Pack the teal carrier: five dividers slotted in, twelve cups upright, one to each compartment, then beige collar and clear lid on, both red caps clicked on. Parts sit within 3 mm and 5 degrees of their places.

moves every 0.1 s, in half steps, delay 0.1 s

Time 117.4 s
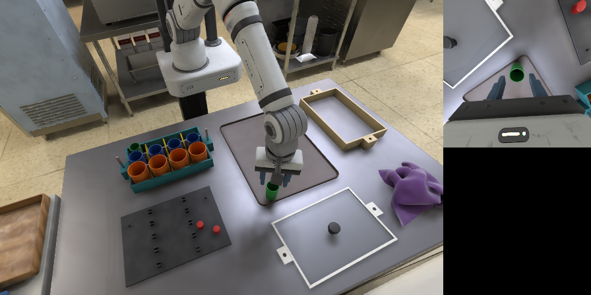C550 R527645334500600500401500516051e492535404

R500538500
R500526500
hold
hold
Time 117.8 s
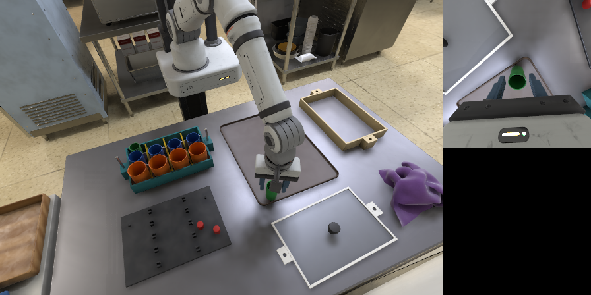C550 R527652334500600500401500516051e493539402

hold
R500500500500500500472
hold
hold
hold
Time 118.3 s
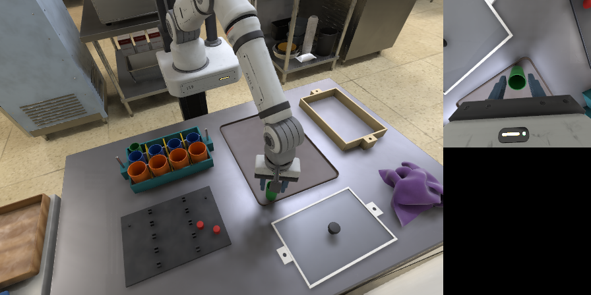C550 R527652334500600500401500516042e493539402

hold
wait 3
R500474500
R496446502
R475414513
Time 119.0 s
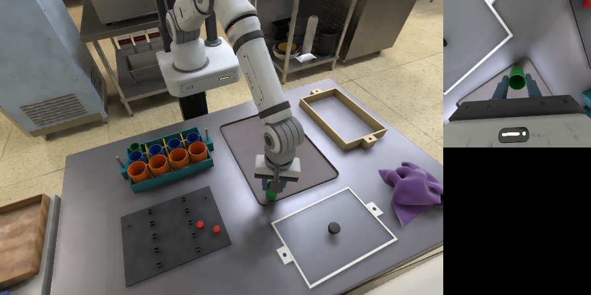C550 R527651334500600500401500516037e493539402

R448404528
R415416544
R387444557
R372472565
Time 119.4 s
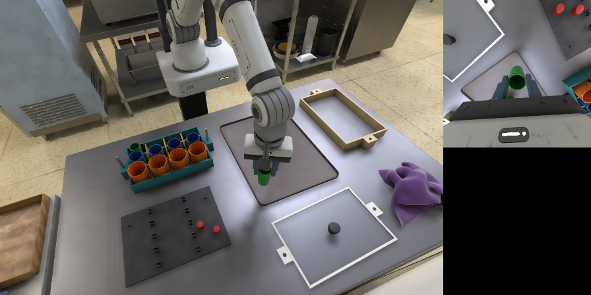C550 R518634338500600499401500516037e486524410

R369486568
R368496570
R366500568
R365500570
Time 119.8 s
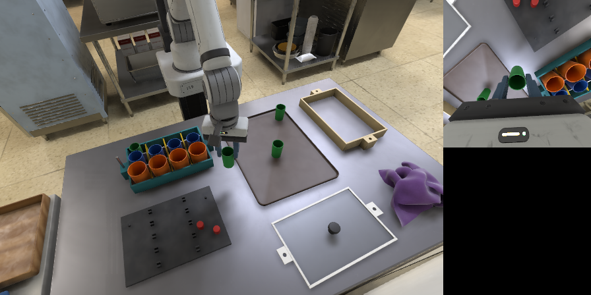C550 R492630351501600500401501516037e472510420

R366500568
R366500568
R366500568
R366500568
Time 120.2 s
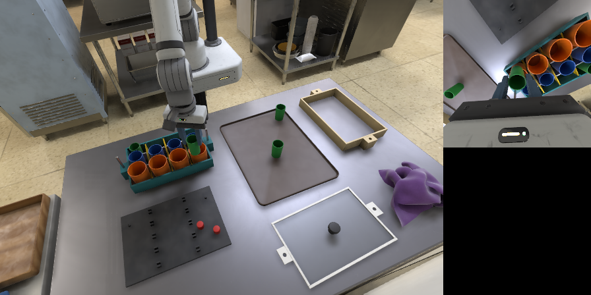C550 R465630365501600500401501516037e459503428

R366502568
R372514562
R384526557
R419542540
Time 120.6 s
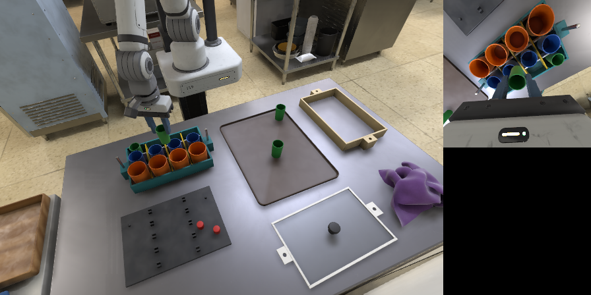C550 R438631378501600500401501516037e447499435

R456548522
R483536507
hold
hold
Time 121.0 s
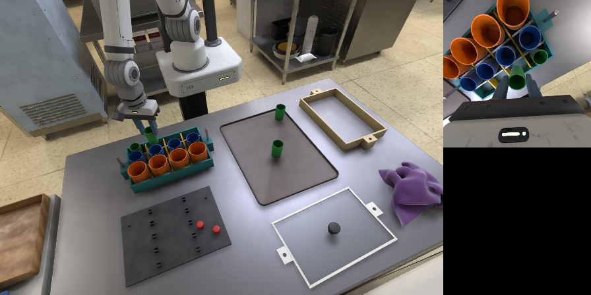C550 R427639383500600500401500516037e441502432

hold
R500500500
R500510500
R500526503
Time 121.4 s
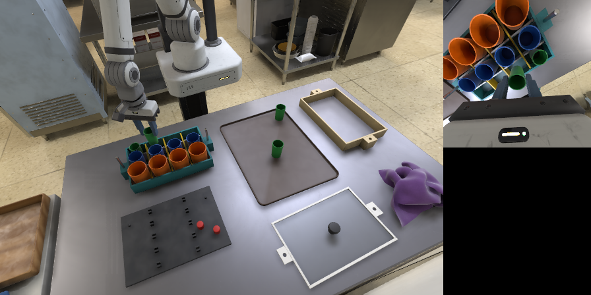C550 R427639384500600500401500516037e441502432

R499542501
R500548500
R500544500
R500534500
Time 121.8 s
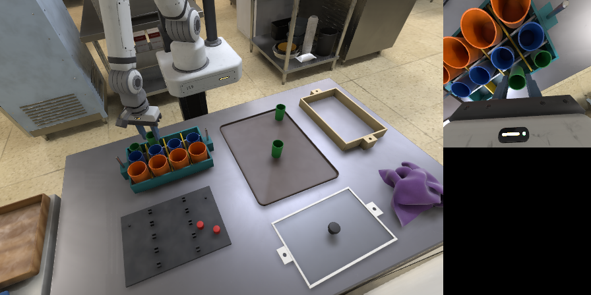C550 R427646384500600500401500516037e439505426

R500524500
R500514500
R500508500500500500510
R500502500500500500507
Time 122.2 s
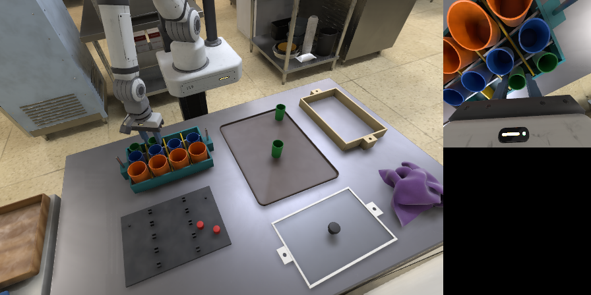C550 R427652384500600500401500516037e438509422

hold
hold
R500500500
hold
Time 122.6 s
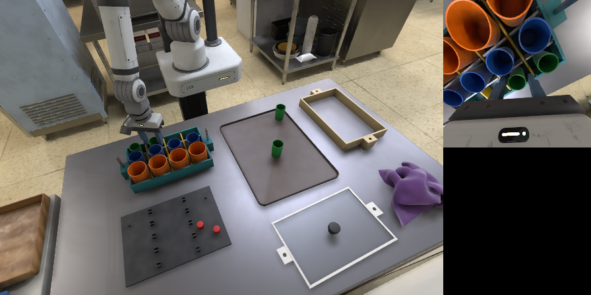C550 R427652384500600500401500516047e437509422

hold
hold
hold
R500476500
R504450501
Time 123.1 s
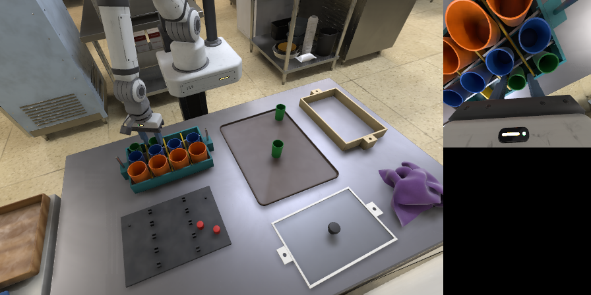C550 R427652384500600500401500516044e437509422

R528422498
R558416495500500500508
R596432489
R624460487
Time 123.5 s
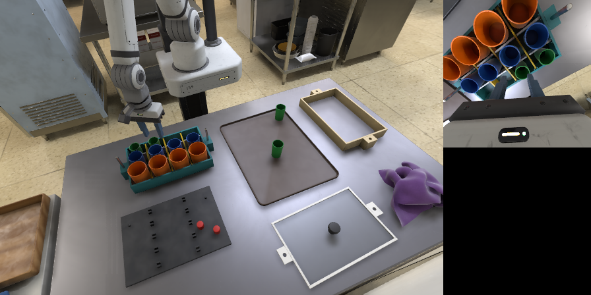C550 R432639383500600500401500516046e443501432

R641484486
R644496486
R644500486
R645502485
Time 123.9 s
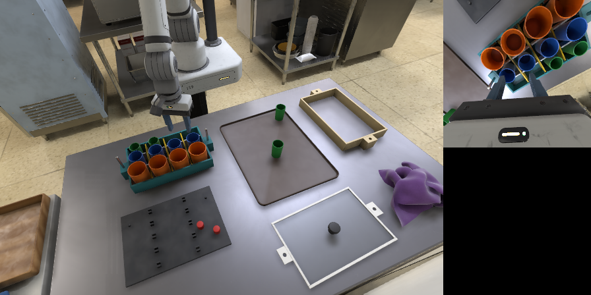C550 R459633381499600500401499516052e457499435

R645502485
R647502486
R645500485
R645502485
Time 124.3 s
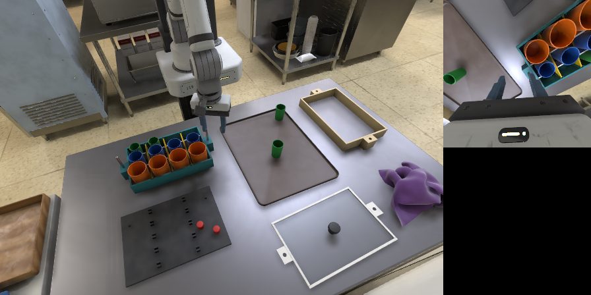C550 R488633379499600500401499516052e470501433

R645502485
R644504486
R638508487
R627516487
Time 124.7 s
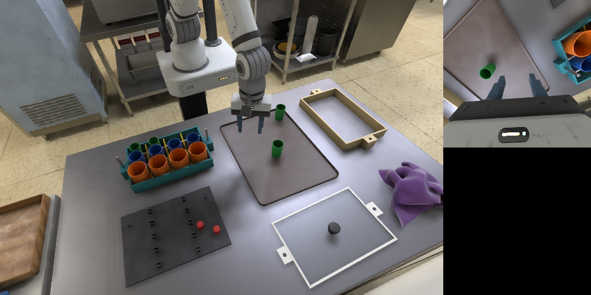C550 R517633376499600500401499516052e484506431

R593530489
R556540494
R524530497
hold
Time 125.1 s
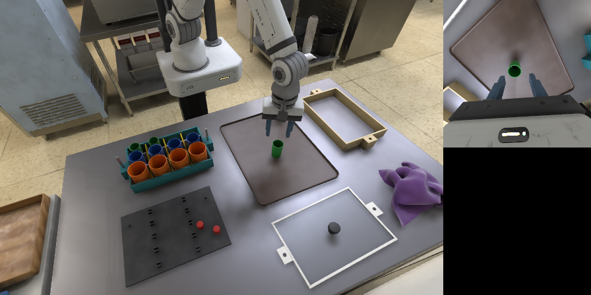C550 R536639375499600500401499516052e496514427

hold
R499500499
hold
hold
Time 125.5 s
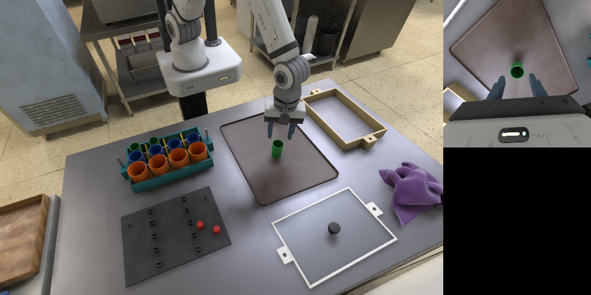C550 R537640375500600500401500516052e497515426

R500518500
R500538500
R500550500
R500548500
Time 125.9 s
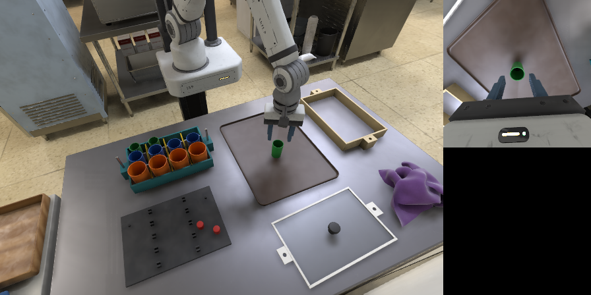C550 R537644374500600500401500516052e498517425

R499536501
R500526500
hold
hold
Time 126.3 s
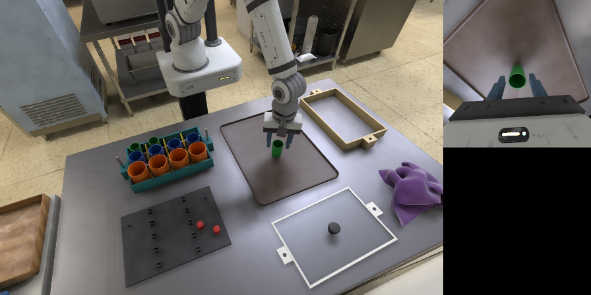C550 R537652374500600500401500516052e500521421

hold
R499500501500500500471
hold
hold
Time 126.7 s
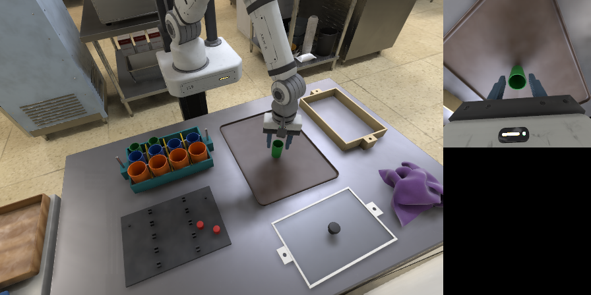C550 R537652374500600500401500516045e501521421

hold
hold
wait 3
R500476500
R497450500
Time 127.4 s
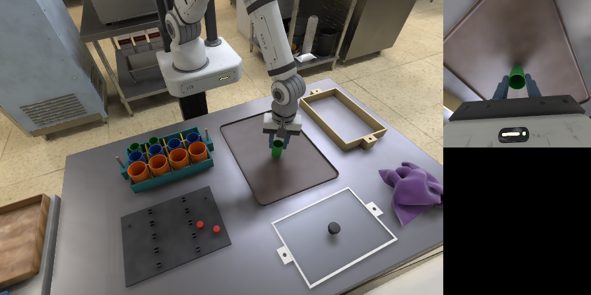C550 R537652374500600500401500516035e501521421

R487414502
R472396504
R440396510
R409414518
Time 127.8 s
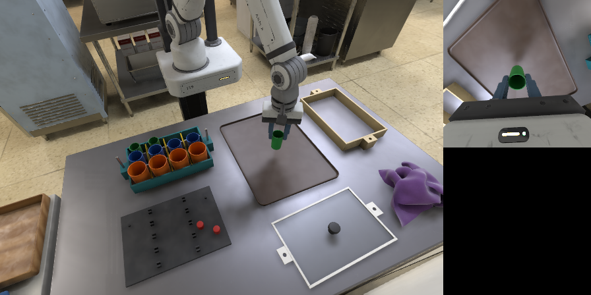C550 R535637375500600500401500516035e494513427

R382440521
R370462523
R363484525
R361494526
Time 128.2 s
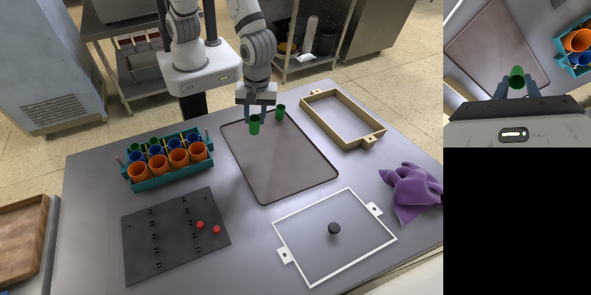C550 R513624378501600500401501516035e479501437

R361500526
R361500526
R361502526
R360504525
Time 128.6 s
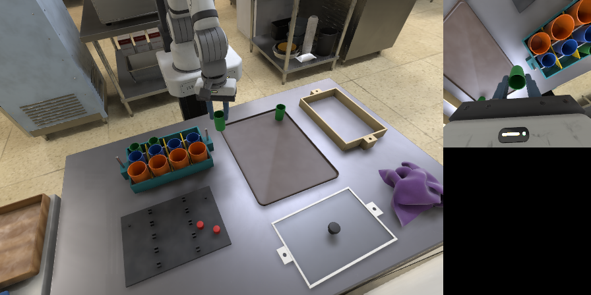C550 R485623383501600500401501516035e466496443

R361512523
R365524525
R378544522
R398562519
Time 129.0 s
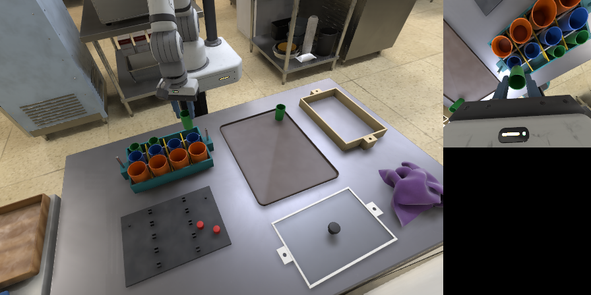C550 R458625388501600500401501516035e456494446

R434568511
R466560505
R490536502
R496514502
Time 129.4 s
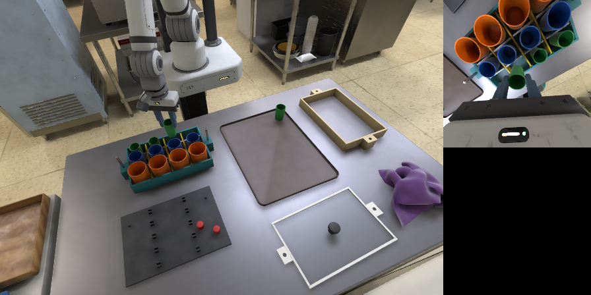C550 R443637390500600500401500516035e449498437

hold
hold
hold
R500518500
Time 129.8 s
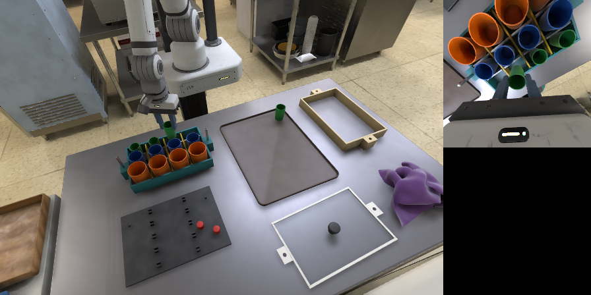C550 R443639390500600500401500516035e449499435

R500536500
R500548500
R500546500
R500538500
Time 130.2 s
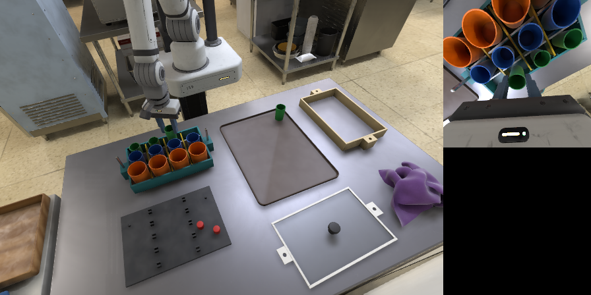C550 R443645390500600500401500516035e448502430

R500528500
R500518500
R500512500500500500510
R500506500500500500509
